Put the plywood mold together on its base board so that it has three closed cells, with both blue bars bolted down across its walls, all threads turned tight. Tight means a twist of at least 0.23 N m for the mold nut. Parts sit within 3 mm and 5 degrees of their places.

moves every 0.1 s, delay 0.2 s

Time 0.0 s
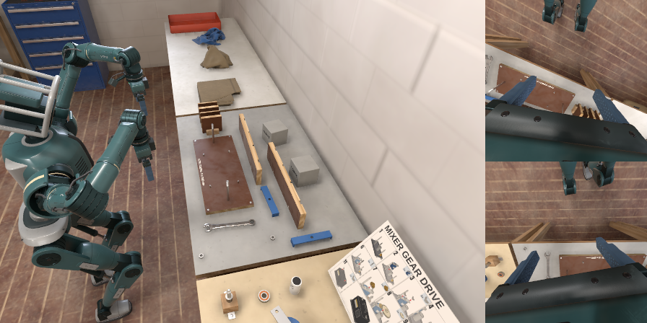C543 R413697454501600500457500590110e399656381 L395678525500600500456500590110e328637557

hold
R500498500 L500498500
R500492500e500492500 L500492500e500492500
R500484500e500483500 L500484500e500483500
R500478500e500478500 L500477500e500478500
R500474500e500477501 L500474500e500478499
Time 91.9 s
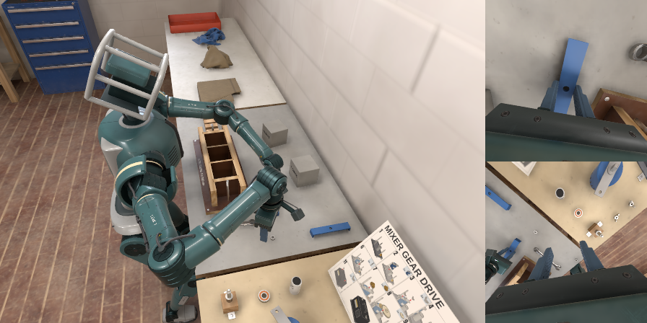C543 R519695384501600500464501407052e461657338 L530762474499600501404500472030e480681523

L498474509500496500500e500478513
L496471519500493500500e498478523
L494468530500489500500e495476533
L492467542500484500500
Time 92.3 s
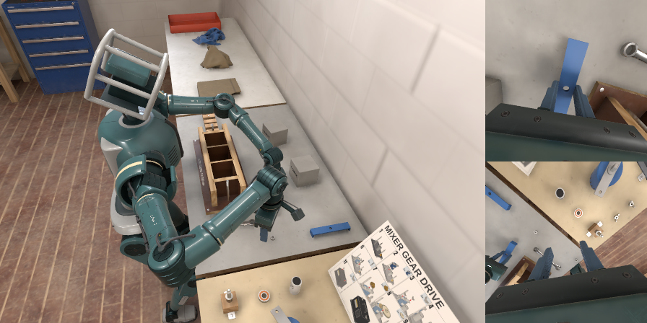C543 R519695384501600500464501407052e461657338 L530752477500600501405500468030e480672529

L489469551500481501500
L488471557500479501500
L488474560500478500500
L487476561500477500500
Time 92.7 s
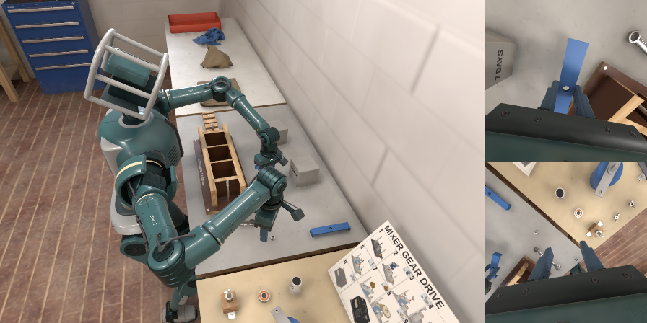C543 R519695384501600500464501407052e461657338 L525738495500600500416500446030e473662549

L487478560500477501500
L488479561500476501500e468485537
L488480561501477500500
L488479561501477500500
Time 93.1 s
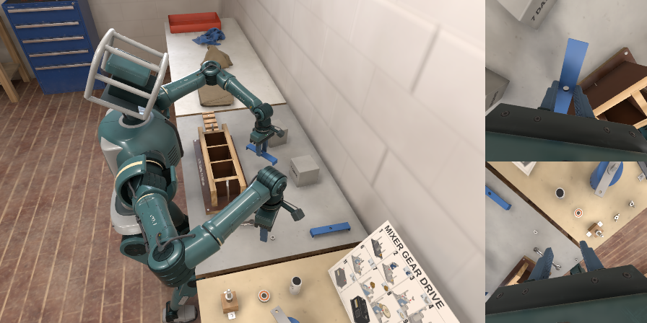C543 R519695384501600500464501407052e461657338 L520729521500600500439500421030e460655567

L487479560500477500500
L488480558500478500500
L489482552501481500500
L492486539501486500500
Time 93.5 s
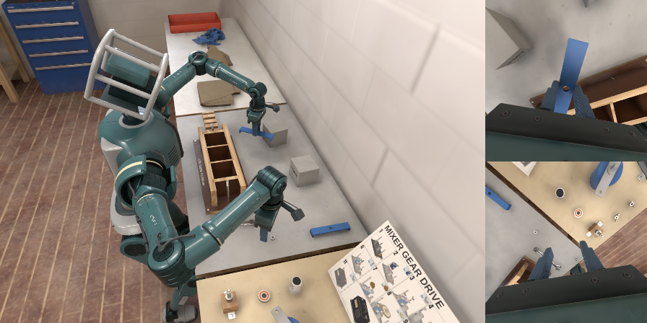C543 R519695384501600500464501407052e461657338 L514720547501600500470500405030e445653580

L496491524500491500500
L499496511500495501500
hold
hold
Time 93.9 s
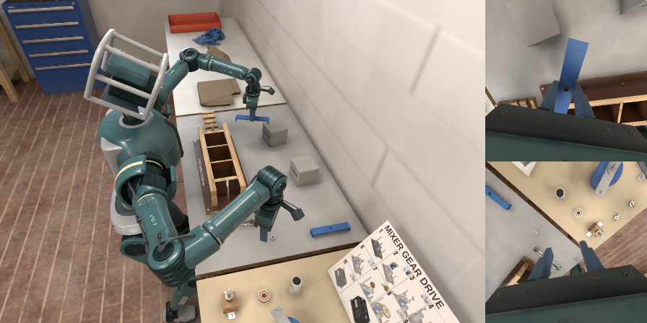C543 R519694384501600500464501407052e461657338 L511715562500600500488500401030e439653583

hold
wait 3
L499500499
hold
hold
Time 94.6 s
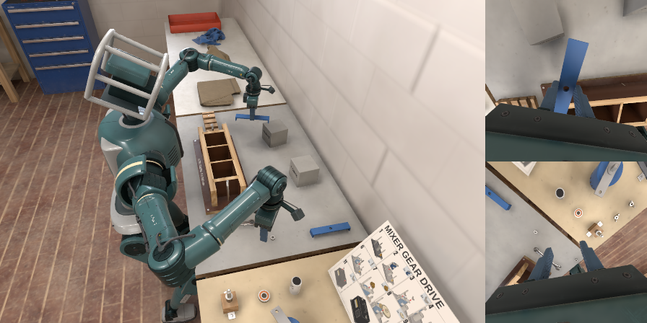C543 R519695384501600500464501407052e461657338 L511715562500600500489500401030e440653583

hold
B499499504
B495494516
B490488533
B486483549
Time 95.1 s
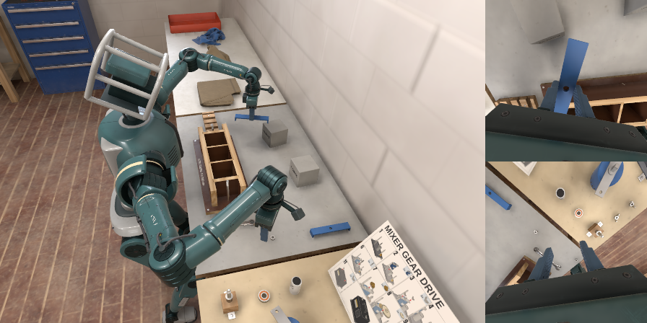C543 R520695386501600500465500406052e463657338 L508716563499600500491500400030e437653583

B483480560
B481478566
B481477566
B483479561
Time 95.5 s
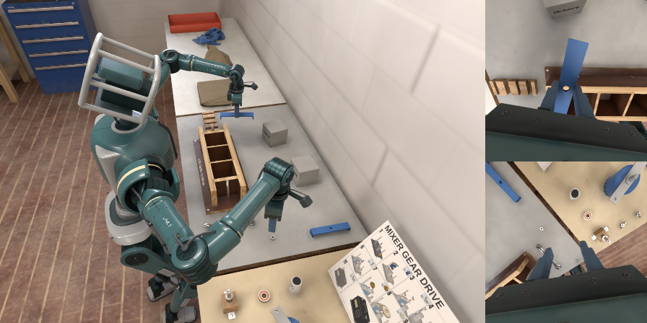C543 R526695396501600500482500402052e478657340 L485715569500600500508500400030e411653577

B486482550
B490488536
B495494519
hold
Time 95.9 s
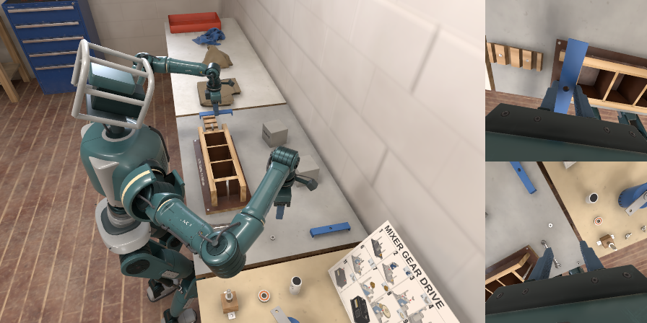C543 R530695406501600500497500400052e492657343 L462715571500600500523500403030e388653568

hold
L501499500
hold
hold
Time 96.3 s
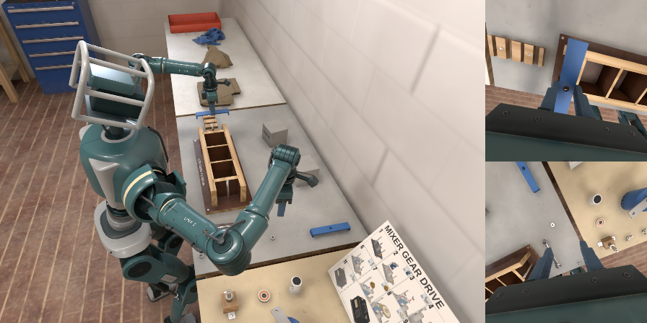C543 R531695408501600500498500400052e492657344 L462715572500600500524500403030e387653567

hold
R507503503500499500500
R517506507500497500500
R532511514500495500500
R544515519500494500500
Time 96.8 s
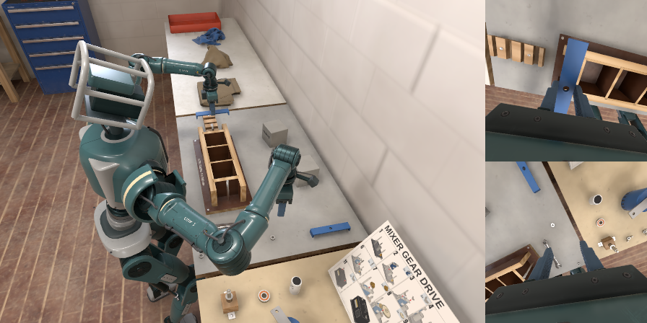C543 R533695408501600501499501400052e494655346 L461715571500600500524500403030e387653567

R549517521500493500500
R548518520500493499500
R540517518500494499500e518495535
R532516514500495499500e514498530
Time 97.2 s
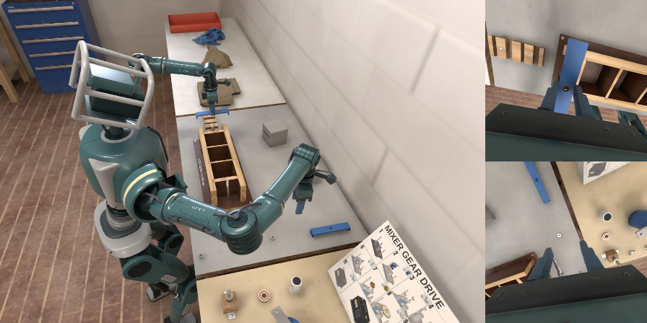C543 R551702416500600500508500400052e503650361 L461715571500600500524500403030e387653567

R526517511501496499500e511502524
R522519509501497499500
R520521508500497499500
R518524508500497500500
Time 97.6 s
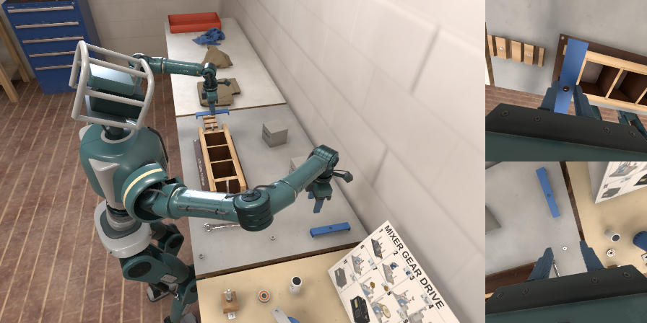C543 R564709422501600500515500401052e508651372 L461715571500600500524500403030e387653567

R517531508500497500500
R517540507500497499500
R516551506500498499500
R513557505
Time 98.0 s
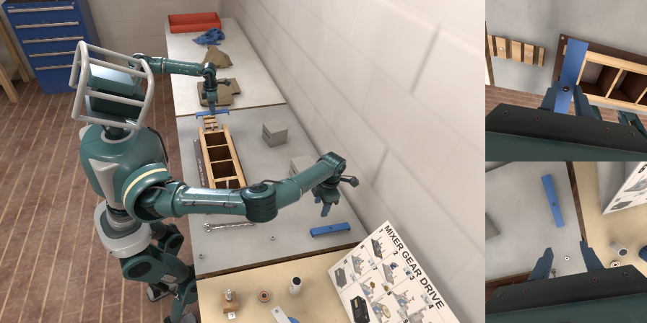C543 R572721426501600500520500402052e513658382 L461715571500600500524500403030e387653567

R507557503500499500500
R503551501
R501538500
R500524500
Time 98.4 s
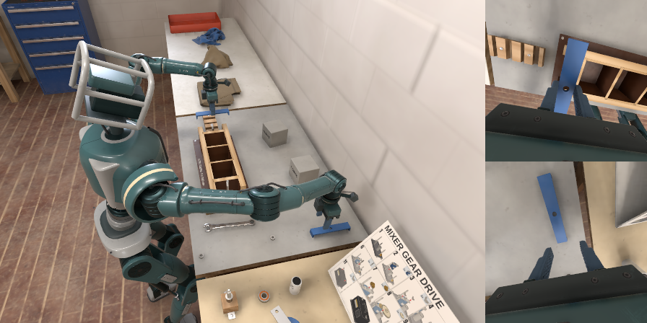C543 R577745428500600500522500402052e515670389 L462715571500600500524500403030e387653567

R500511500
R500504500
hold
hold
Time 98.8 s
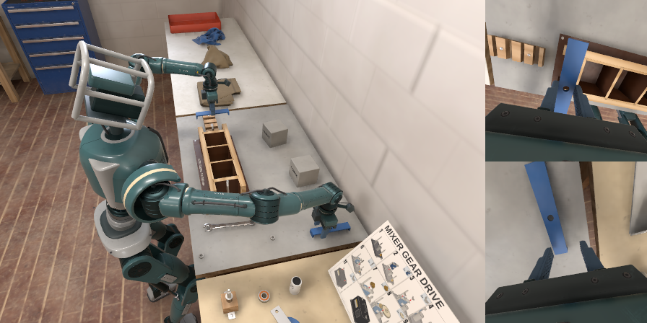C543 R577754428501600500522500402052e515674391 L461715571500600500524500403030e387653567

hold
R500492500
R499481500
R498465499
R495452497e496471484
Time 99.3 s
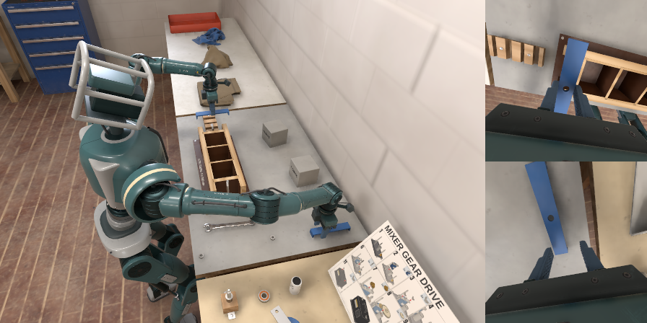C543 R577752428501600500522500402052e515672390 L462715571500600500524500403030e387653567

R490445496501501500500e494465480
R486446494500502500500e492469478
R484454493500503500500
R483462493500503501500
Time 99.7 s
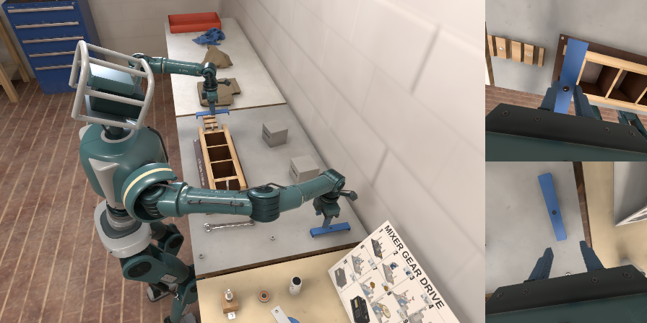C543 R574731427502600501521500402052e513659381 L461715571500600500524500403030e387653567

R481469492500503501500
R481474492500503501500e491495478
R482480491500503500500e492499479
R482484492
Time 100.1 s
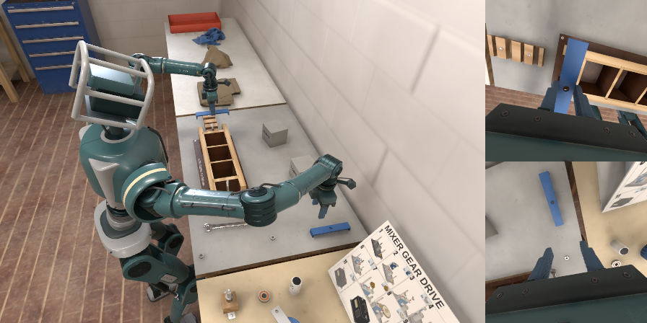C543 R566715423502600501516500401052e509653371 L461715571500600500524500403030e387653567

R478483491500503501500
R472481488500504501500
R463479484500506500500
R456478480500507500500
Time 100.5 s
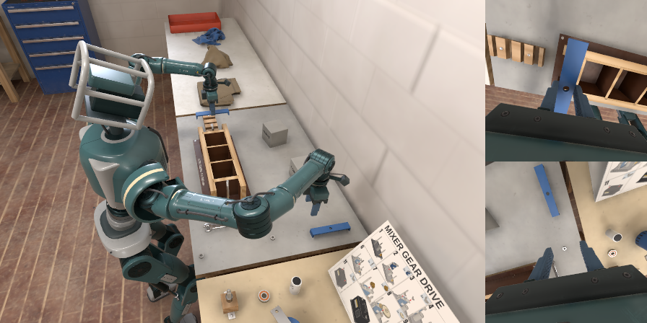C543 R557708419501600501512501401052e504653362 L461715571500600500524500403030e387653567

R453477479500507501500
R455479481500506501500
R466485486499505501500
R479491490499503501500
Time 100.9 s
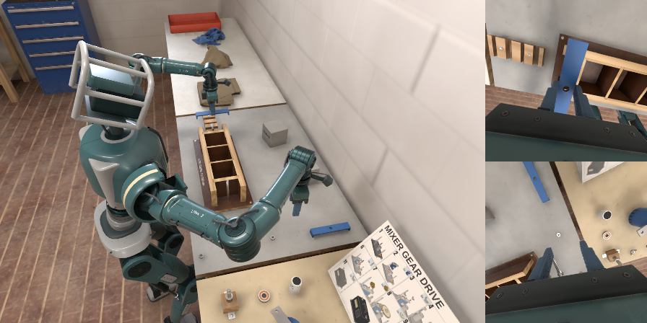C543 R539698411502600501502501400052e495657347 L461715571500600500524500403030e387653567

R490495495
R497498499500501501500
R499500500
hold
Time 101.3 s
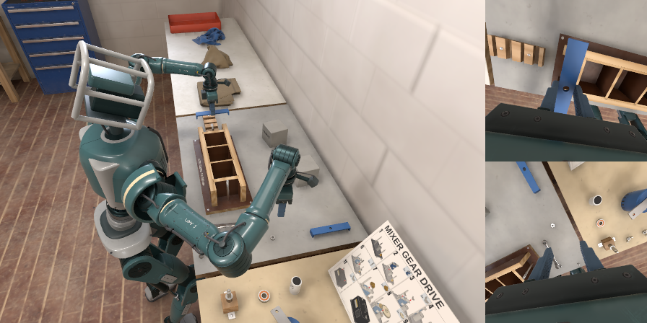C543 R530695407501600501498501400052e493659344 L461715571500600500524500403030e387653567

B500500501
B498500509
B494498524
B489496542
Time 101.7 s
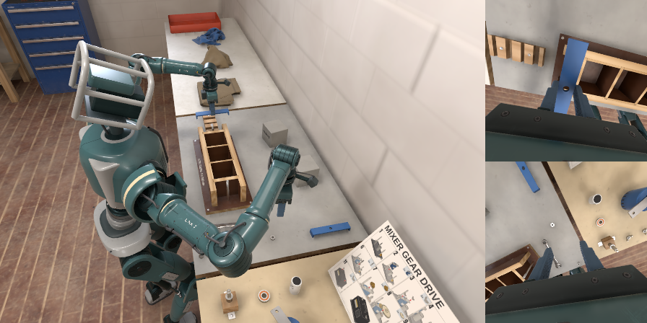C543 R531695408501600501499501400052e494659345 L460715572499600500525500403030e386653567

B486495556
B484495563
B484494565
B484494563
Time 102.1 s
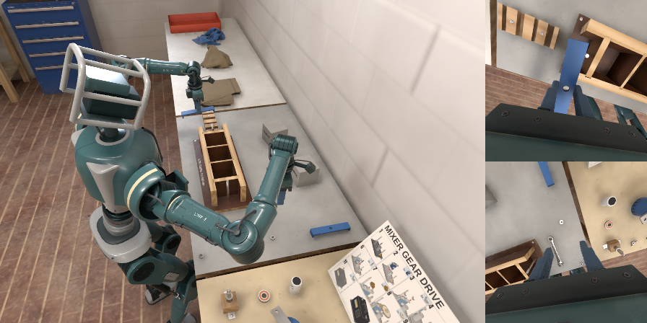C543 R530695425501600501514500401052e503659356 L435715575500600500539500408030e363653559

B486495555
B489497542
B494498526
hold
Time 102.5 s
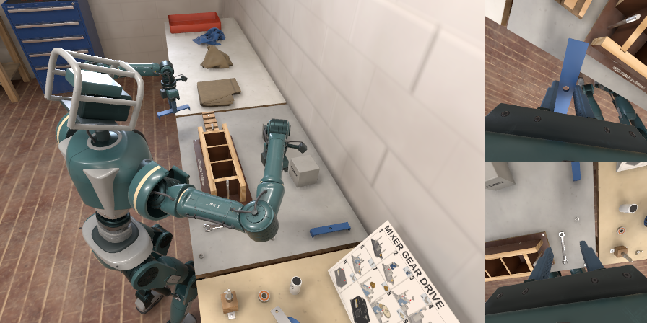C543 R526695442501600501530500405052e512659370 L408715575500600500554500416030e340653547

B500500502
B500500502
B499499506
B499499508
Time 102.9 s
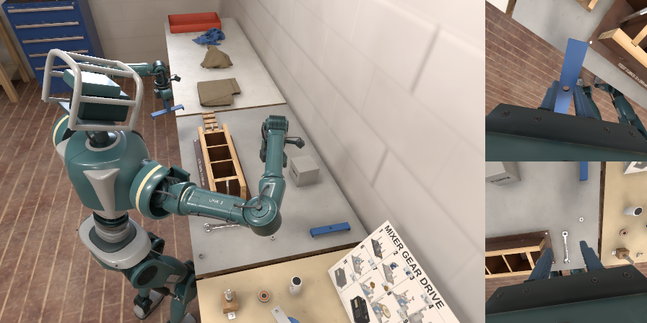C543 R526695444501600501532500405052e513659372 L405715574499600500556500417030e337653545

B499499510
B498498512
B498498513
B498498514
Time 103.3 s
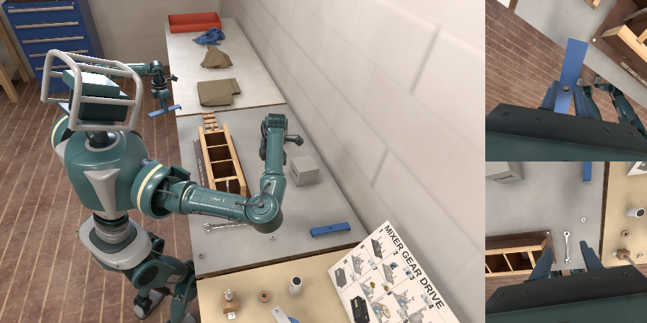C543 R526695447501600501535500406052e515659374 L401715574500600500558500419030e334653543

B498498516
B498498517
R500500500 B498498517
B498497517
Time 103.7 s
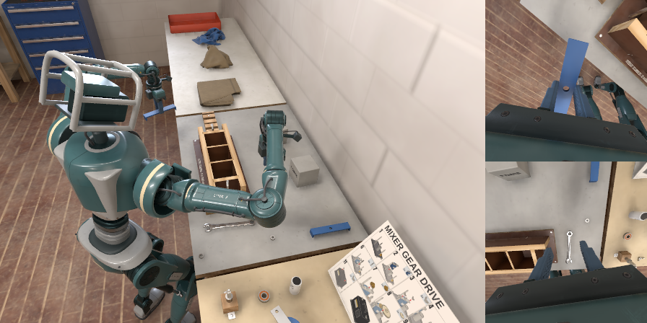C543 R525695452501600501539500408052e517659379 L394715573500600500562500421030e329653539

B497497517
B498498517
B498498516
B498498515
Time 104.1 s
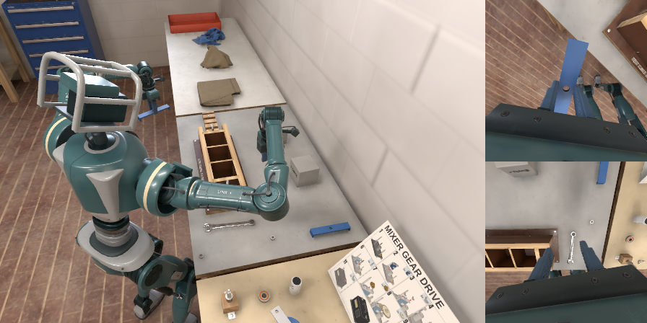C543 R524695458500600501544501410052e520659384 L387715572500600500566500425030e323653534

B498498514
B498498513
B499498511
B499499509
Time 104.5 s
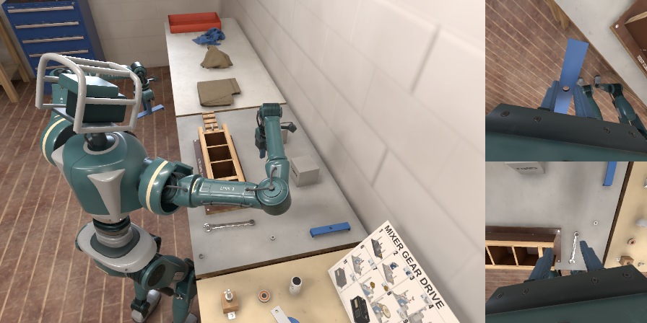C543 R522695462500600501548500412052e522659389 L381715570500600500569500428030e319653530

B499499507
B499499505
B500499503
hold
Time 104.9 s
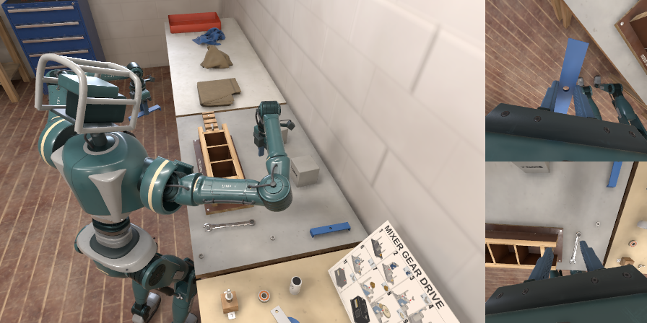C543 R522695465500600501550500413052e523659391 L378715570500600500571500429030e317653528

hold
hold
hold
hold
hold
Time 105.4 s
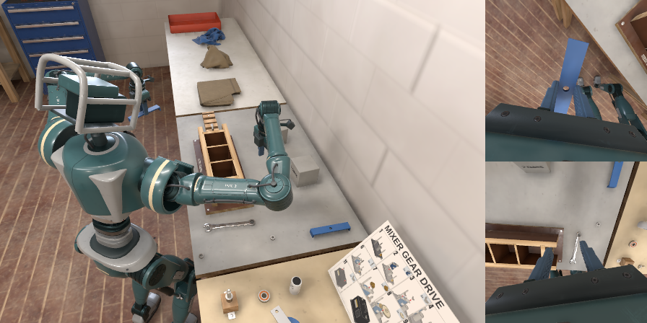C543 R522695465500600501550501413052e523659391 L378715570500600500571500429030e317653528

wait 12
R507504497500501500500
R516510493500502500500
R531518486500504500500
R543524481500506500500
R549529477500506500500
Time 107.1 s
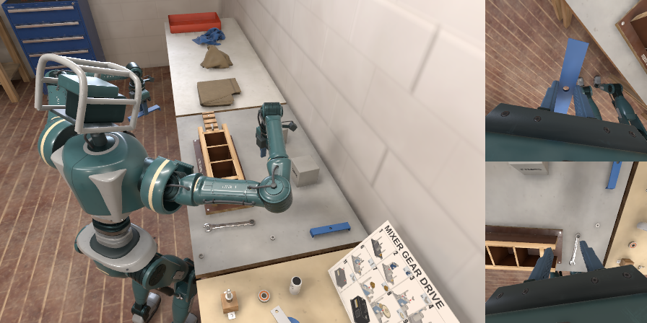C543 R527698463500600501548501412052e523662389 L378715570500600500571500429030e317653528

R552531476500506500500
R553531477500507500500
R553531476500507499500
R553532477500507499500
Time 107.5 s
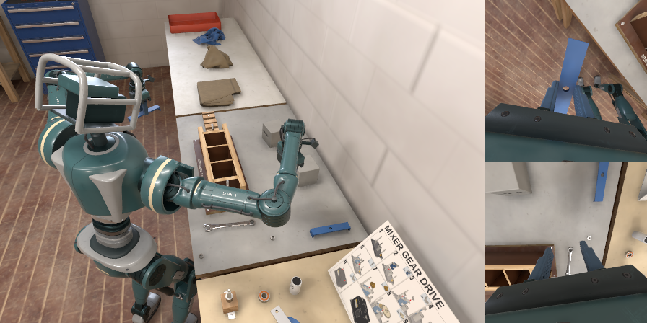C543 R548710454500600501540501408052e522669383 L378715570500600500571500429030e317653528

R553533477500507499500
R551536478500506499500
R548538478500506499500
R543541481500506499500
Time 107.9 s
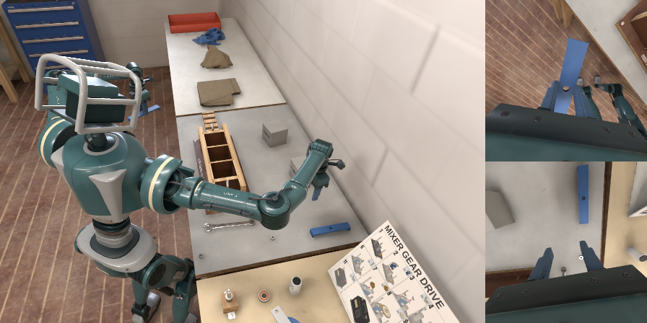C543 R571724444500600501530501405052e523669386 L378715570500600500571500429030e317653528

R537543484500505499500
R525541490500503499500
R513537495500502499500
R505530499
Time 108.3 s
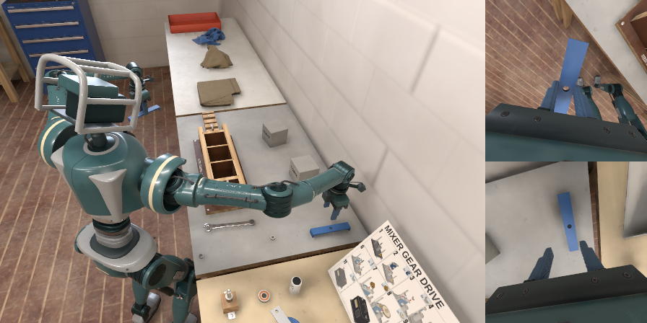C543 R588742435500600500523500403052e525671398 L378715570500600500571500429030e317653528

R502522500
R500512501
R500504501
hold
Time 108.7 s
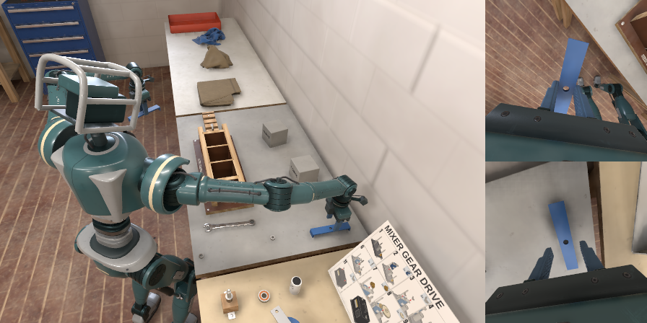C543 R590754435501600500522500402052e526675403 L378715570500600500571500429030e317653528

R500500500
hold
hold
R500507499
R500514499
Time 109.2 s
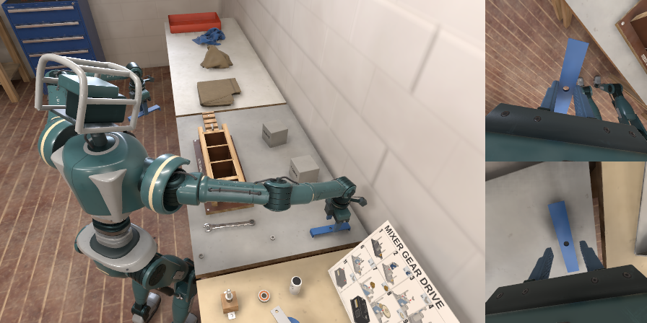C543 R590754435501600500522500402052e526675403 L378715570500600500571500429030e317653528

R500516500
R500514500
R499509500
hold
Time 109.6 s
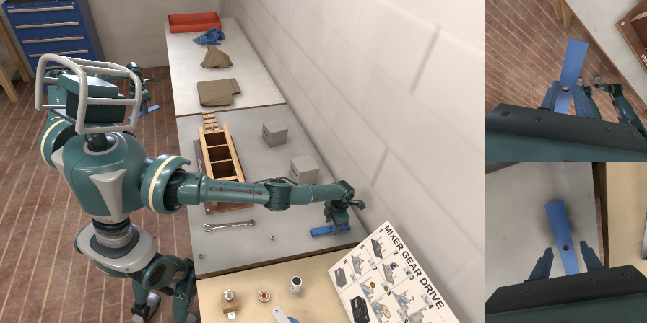C543 R590760435501600500522500402052e526678406 L378715570500600500571500429030e317653528

hold
R501499500500500500460
R501500500500500500460
R500500500500500500460
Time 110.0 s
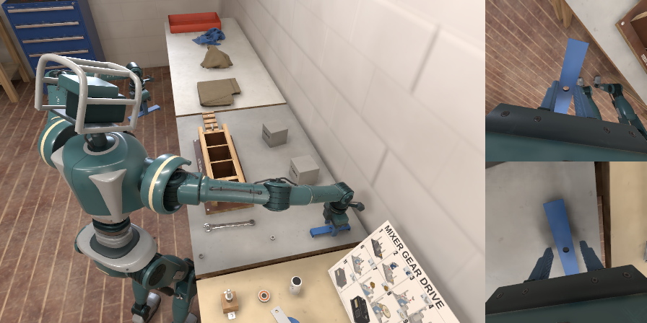C543 R590761435501600500522500402052e526678406 L378715570500600500571500429030e317653528

R500500500500500500460
R500500499500500500466
hold
hold
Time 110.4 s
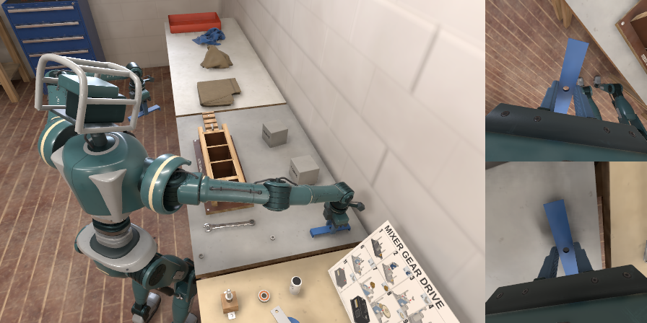C543 R590761435501600500522500402030e526678406 L378715570500600500571500429030e317653528

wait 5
R500492499
R500482500
R497474502
R494470504
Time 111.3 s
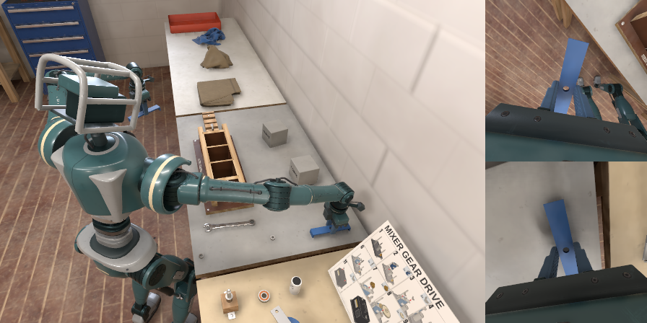C543 R590759435501600500522500402029e526677404 L378715570499600500571500429030e317653528

R490471506500499500500
R485473509500497500500
R476472515501496501500
R466470521501496501500
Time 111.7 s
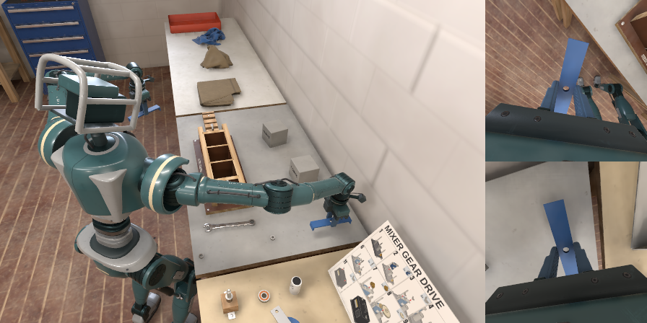C543 R587747436501600500523500403029e525671396 L378715570499600500571500429030e317653528

R456472526500494500500
R449475530500493500500
R446480532500493501500
R444484532500493501500
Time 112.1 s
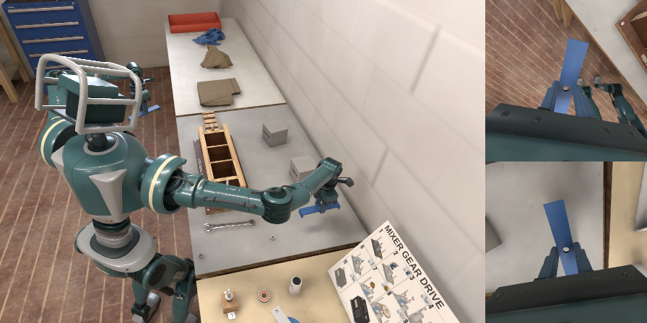C543 R571736446501600500530500405029e523670387 L378715570499600500571500429030e317653528

R444487533500492501500
R443488533500492501500e502491513
R443489533500493501500e504488518
R443488533500493501500e504486522
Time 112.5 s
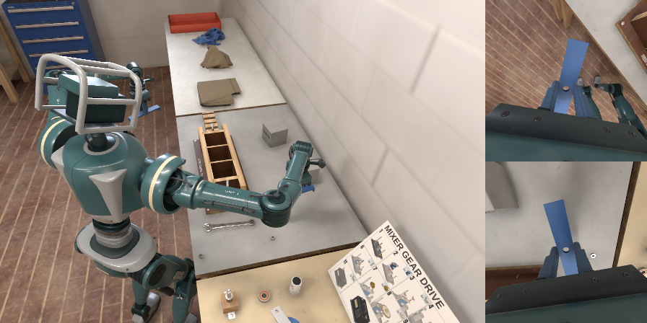C543 R547729460501600500540500409029e523669389 L378715570499600500571500429030e317653528

R444489532500492501500
R443488533500492501500
R443488533500492501500
R443489533500493501500
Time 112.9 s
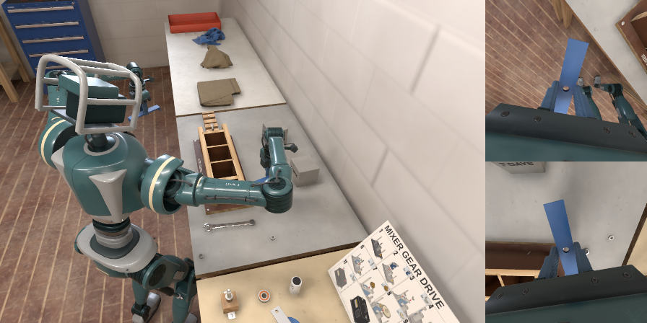C543 R523724474501600500550500413029e525663400 L378715570499600500571500429030e317653527

R444489532500493501500
R443489533500492500500e492480550
R443490533500492500500
R445491533500493501500
